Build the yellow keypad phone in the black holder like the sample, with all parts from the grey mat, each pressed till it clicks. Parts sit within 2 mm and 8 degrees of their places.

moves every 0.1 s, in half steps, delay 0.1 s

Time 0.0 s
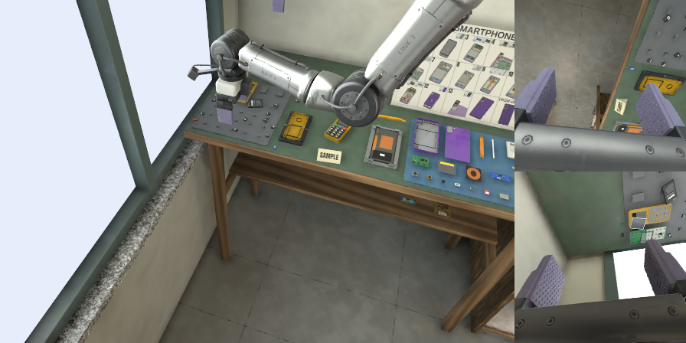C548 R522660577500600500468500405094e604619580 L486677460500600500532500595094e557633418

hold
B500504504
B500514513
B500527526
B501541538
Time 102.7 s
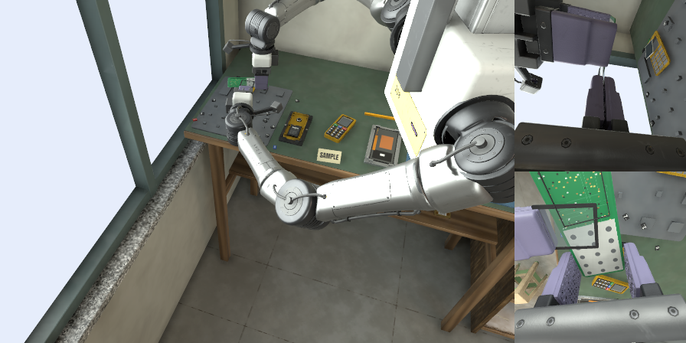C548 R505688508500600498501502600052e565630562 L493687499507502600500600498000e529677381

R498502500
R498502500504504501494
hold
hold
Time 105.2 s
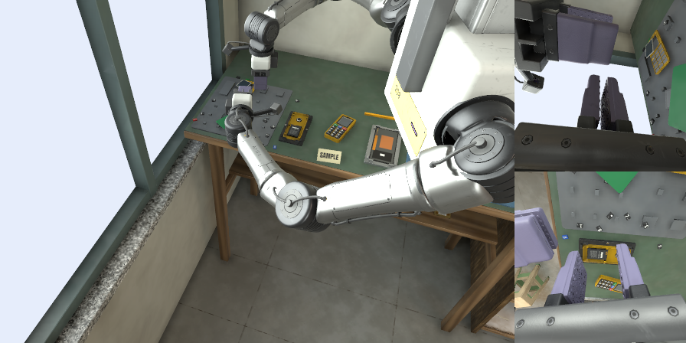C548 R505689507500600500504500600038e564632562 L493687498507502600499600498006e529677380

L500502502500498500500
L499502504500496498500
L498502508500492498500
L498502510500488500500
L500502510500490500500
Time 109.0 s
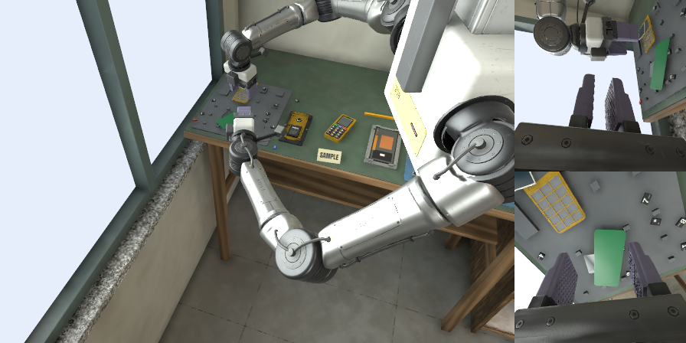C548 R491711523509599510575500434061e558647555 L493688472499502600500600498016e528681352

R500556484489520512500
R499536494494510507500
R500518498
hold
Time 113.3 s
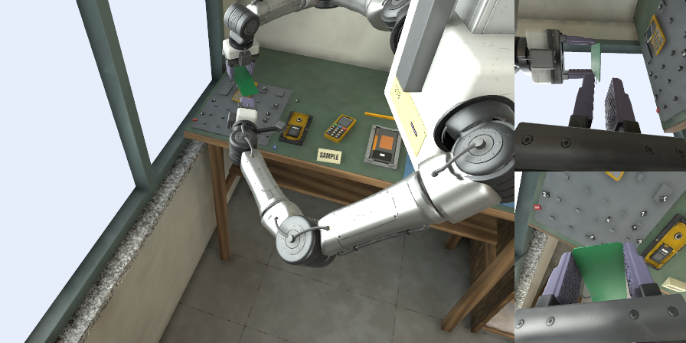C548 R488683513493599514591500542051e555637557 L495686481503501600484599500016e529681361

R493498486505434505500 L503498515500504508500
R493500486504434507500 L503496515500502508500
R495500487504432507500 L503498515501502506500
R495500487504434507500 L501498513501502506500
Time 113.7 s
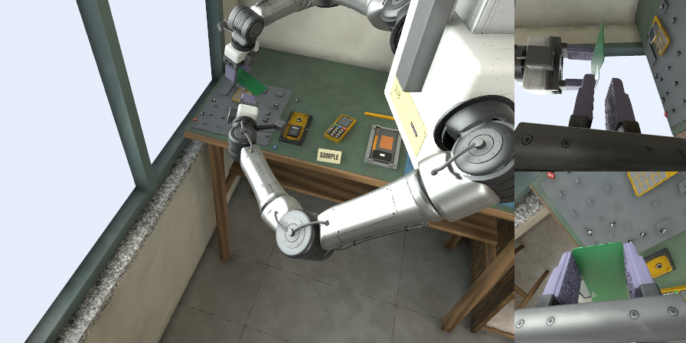C548 R487683510483598513560500580051e556636558 L495686484505500600478598501016e529681365

R495498487503436507500 L502498511501502506500
R495500487501444504500 L500498508501500504500
R496500489501456504500 L501500506501500502500
R497500493501474504500 L501500504500500502500
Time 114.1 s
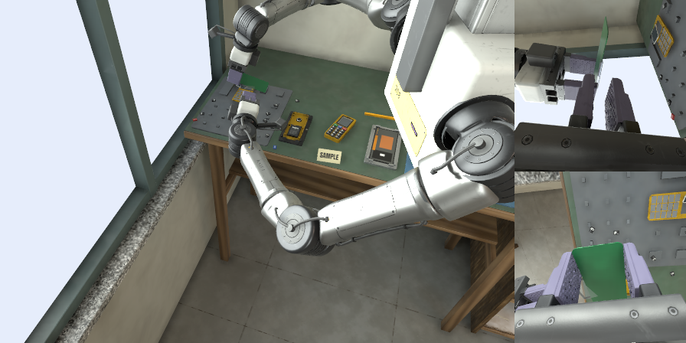C548 R486683507475597505519500598051e558635559 L496685487506500600474597502016e529681368

R500500498500488502500 L501500502500500502500
hold
R500500500 L500500500
hold
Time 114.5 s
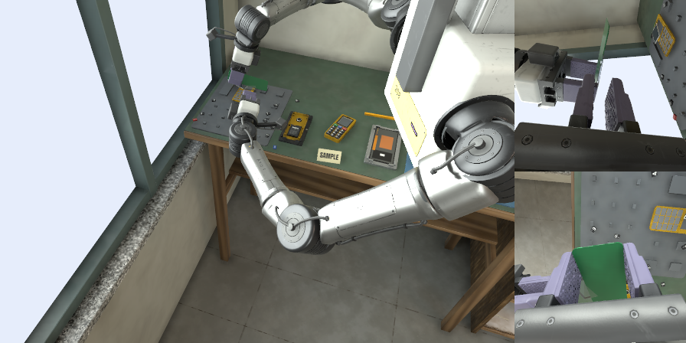C548 R486683506472596502507500600051e559634560 L496685487506500600473596502016e529681368

hold
hold
L499500504500500500492
L500500510
L502500519500502500500
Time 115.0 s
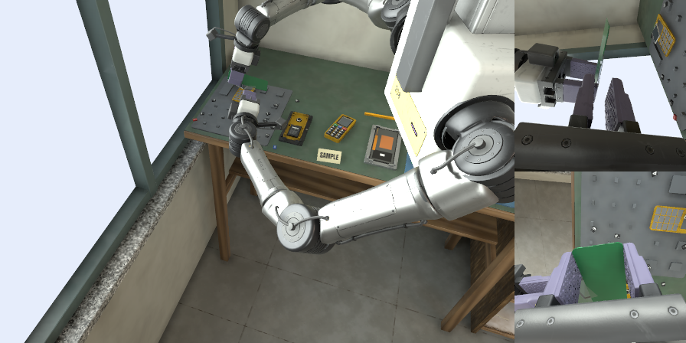C548 R486683506473596502507500600051e559634560 L496685488506500600473596502016e529681368

L502500525
L501500529
L499500531502500500500
L501500531
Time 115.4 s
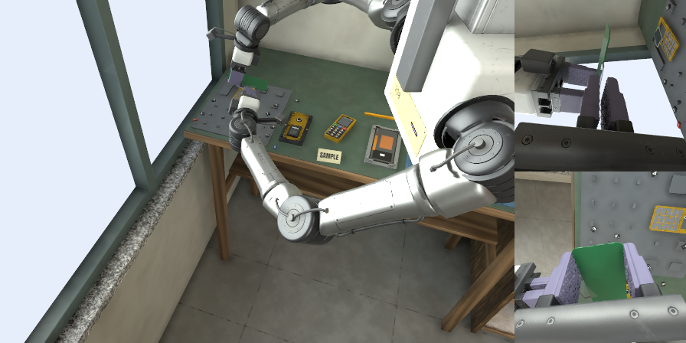C548 R485683506473596502507500600051e559634560 L496685493507500600473596502007e530680373

L501500529
L501500521
L499498514
L499500506
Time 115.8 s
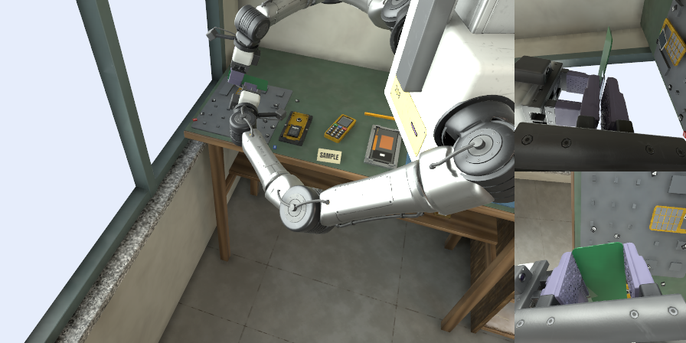C548 R485683506472596502507500600051e559634560 L496685498507499600473596503007e531680380

hold
hold
L500500500500500500493
hold
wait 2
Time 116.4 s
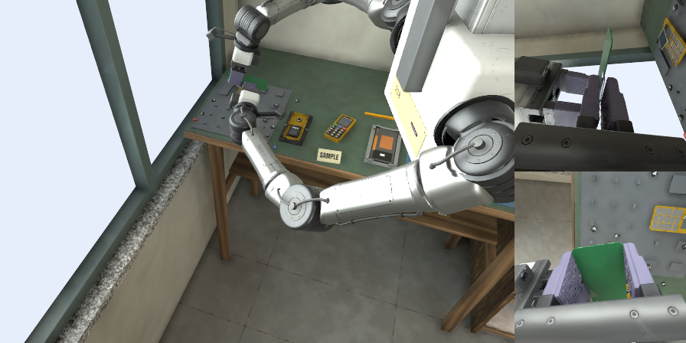C548 R486683506473596502507500600051e559634560 L496685499507499600473596503006e531679381

hold
hold
R500500500500500500515
R500500500500500500511
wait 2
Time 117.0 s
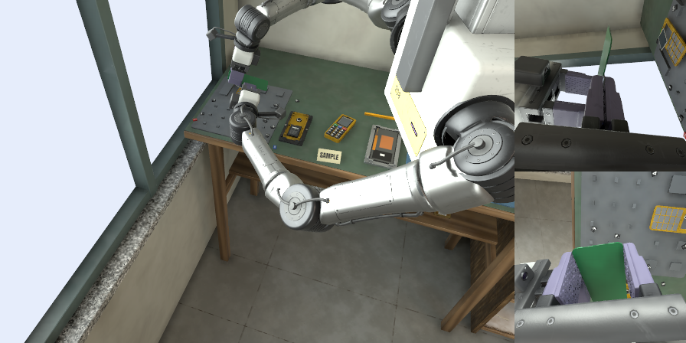C548 R486683506473596502507500600051e559634560 L496685499507499600473596503001e531679381

hold
hold
R500496500
R504486499
R508472500 L500500500499500498500
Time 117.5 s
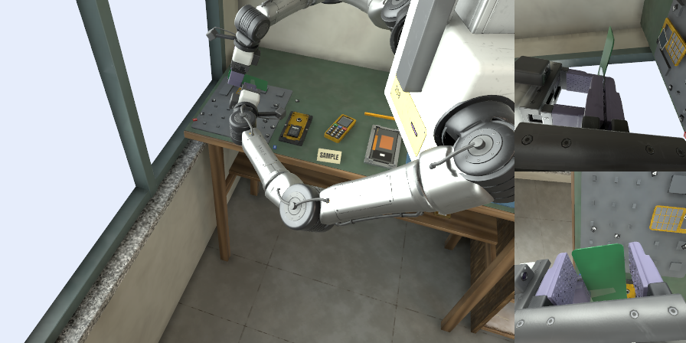C548 R486683506473596502507500600062e559634560 L496685499507499600473596503001e531679381

R512458501 L500500500500500492500
R513450499 L500500500500500482500
R515446499 L502500500499500469500
R513454499 L500500500496502454500
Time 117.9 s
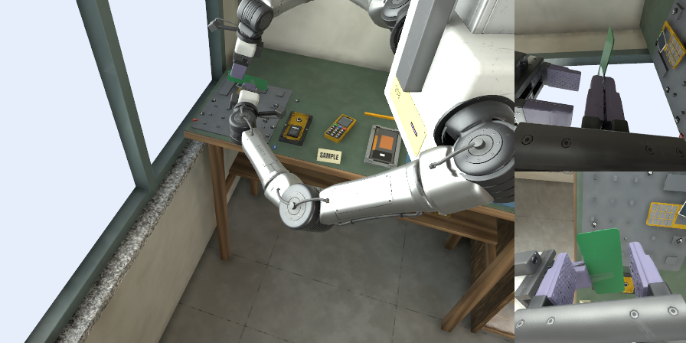C548 R488675506472596502507500600062e560631561 L496685499507499600479598503001e531679381

R510466500 L498500500496502439500
R506480499 L498500500495500425500
L500500498496500413500
L502500499495500405500
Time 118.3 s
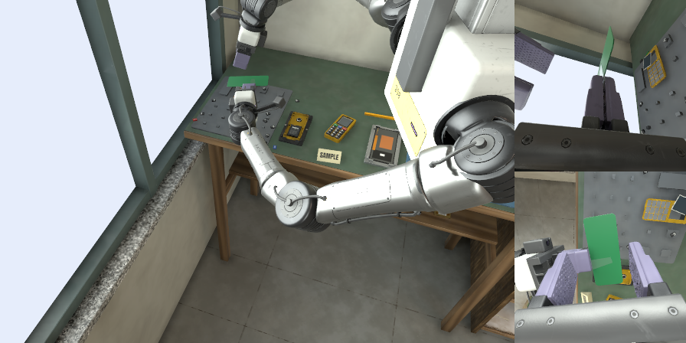C548 R490667506472596502507500600062e561628562 L496685499508499600521598499001e528677380

L500500500494500400500
L500500500493502398500
L498500500493502398500
L498500500493502398500
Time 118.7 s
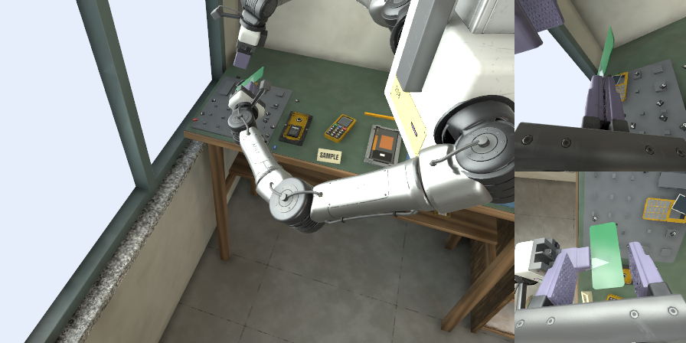C548 R490667506473596502507500600062e561628562 L497685499507499600580560495001e525673378

L500500500495500398500
L500500500493500398500
L502500500493502398500
L500498500495502398500
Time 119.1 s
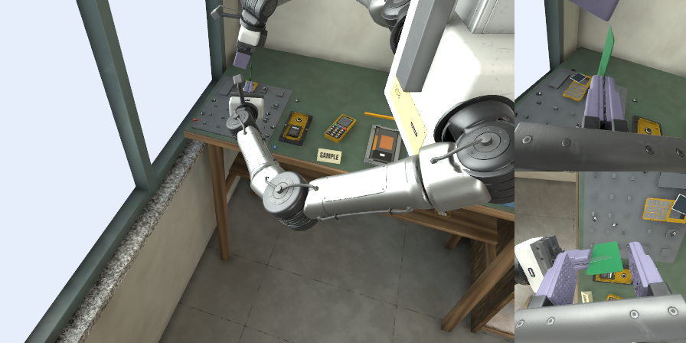C548 R490667506473596502507500600062e561628562 L496685499507499600599490493001e521669378

L500500500494500400500
L500500500495500408500
L500500500496502419500
L500498502497502432500
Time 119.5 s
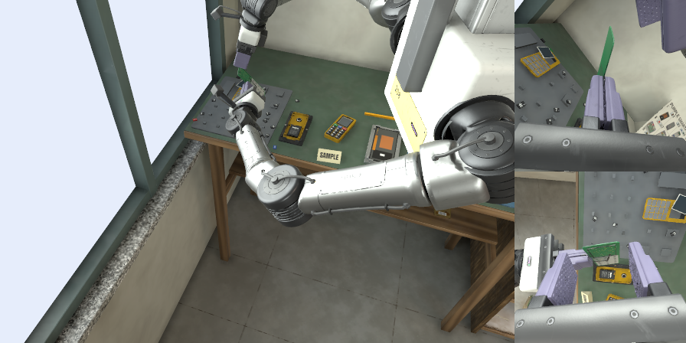C548 R490667506473596502507500600062e561628562 L496685499507499600568427495001e518664378

L500500500496500446500
R500504500 L500500500496500462500
R498510500 L500500500497500477500
R496520501 L500500500499500487500
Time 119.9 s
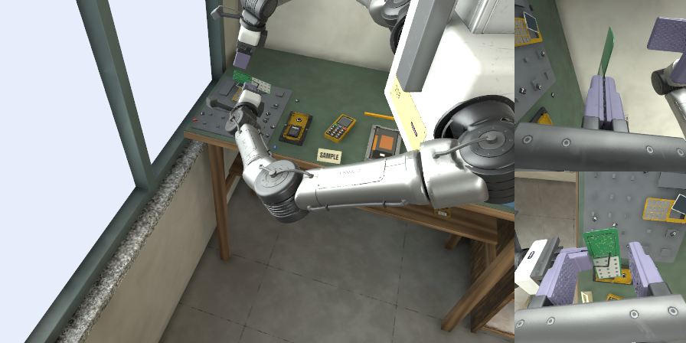C548 R490667506472596502507500600062e561628562 L496685499507499600533406497001e516661378

R494532501502500500500
R492540500
R492542500 L500500500500500500500
R492534500
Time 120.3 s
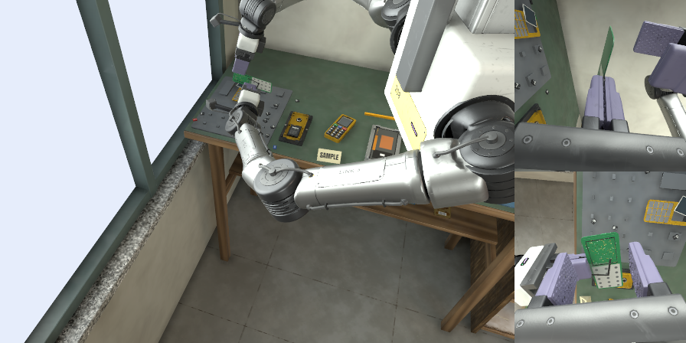C548 R489673506472596503507499600062e561630561 L496685499507499600528404497001e516661378

R496526501
R498516501
hold
hold
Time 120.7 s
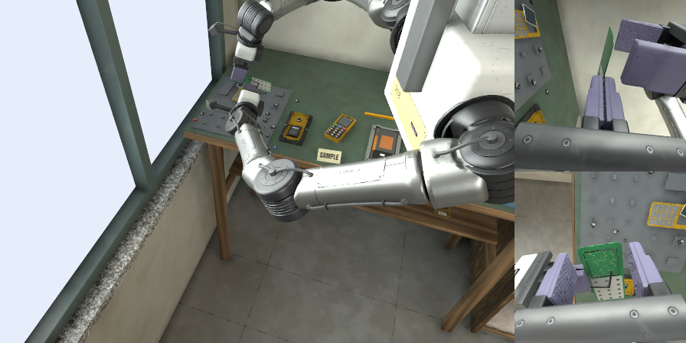C548 R488679506472596503507499600062e560633560 L496685499507499600527404497001e516661378

hold
R498506500500500502500
R496512499499500506500
R496518501
R496518501
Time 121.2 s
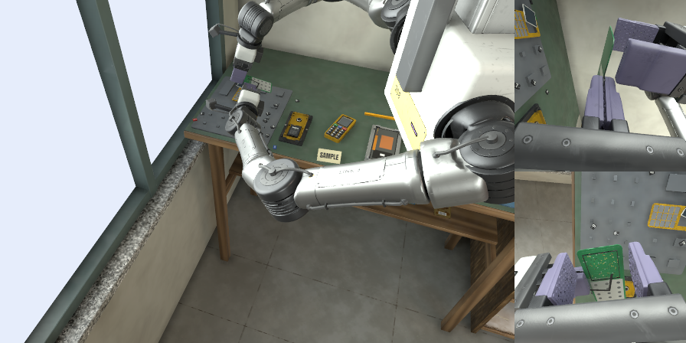C548 R487680506471596502507500600062e561633560 L496685499507499600527404497001e516661378

R496514501
R496508499
hold
hold
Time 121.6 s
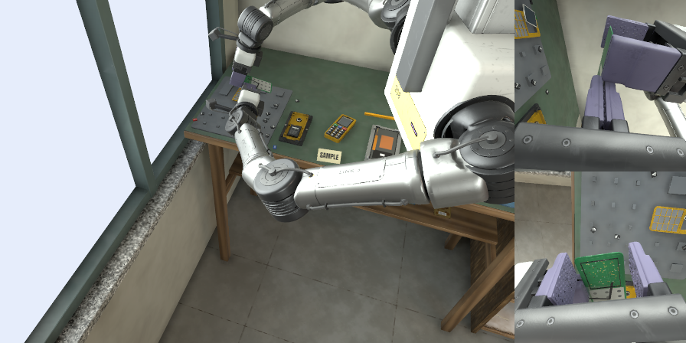C548 R486683506470595502507500600062e561634560 L496685499507499600527404497001e516661378

R500500500500500500476
hold
hold
hold
hold
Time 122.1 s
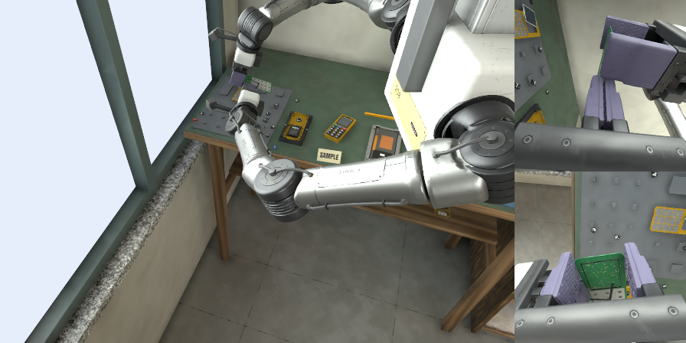C548 R486684506470595502507500600052e560634560 L496685499507499600528404497001e516661378

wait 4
R498498501
hold
hold
R498498501
